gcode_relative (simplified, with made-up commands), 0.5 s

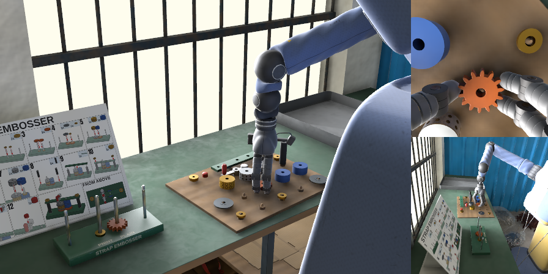R 612 -254 852, -1 0 -100, -59 81 1, 43, tips 0 -34 176, 15 32 178, -15 32 178. Camera -291 751 1581, 70 -60 -40, -65 -76 0

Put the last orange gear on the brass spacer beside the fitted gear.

G91 G1 X8.3 Y46.1 Z53.9 A0.2 B-0.1 C4.6 S27.6
M100 (thumb) 0.0 1.4 -0.4
M100 (index) 0.0 -1.0 -0.1
M100 (middle) 0.0 -1.0 -0.6
